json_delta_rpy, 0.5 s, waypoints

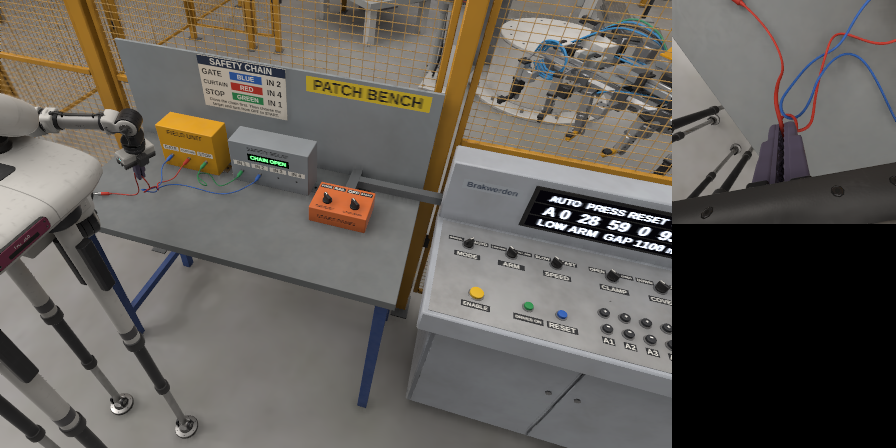R 533 2 1081, 6 19 -98, 94 -35 -1, 3. Base. Camera -384 -934 1994, 69 18 -70, 29 -96 4

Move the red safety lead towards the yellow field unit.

{"arm": {"position": {"x": 51.3, "y": -76.6, "z": -107.0}, "rotation": {"roll": 1.6, "pitch": -0.6, "yaw": 0.6}, "grip": 0.00}}
